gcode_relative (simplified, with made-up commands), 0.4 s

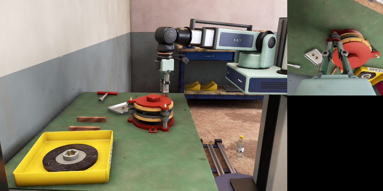R 515 274 122, 0 0 -100, -36 93 0, 12. Base. Camera 545 1320 401, 6 -96 -28, -100 -6 0

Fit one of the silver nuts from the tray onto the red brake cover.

G91 G1 X0.1 Y0.0 Z-3.1 A0.0 B0.0 C0.0 S0.3
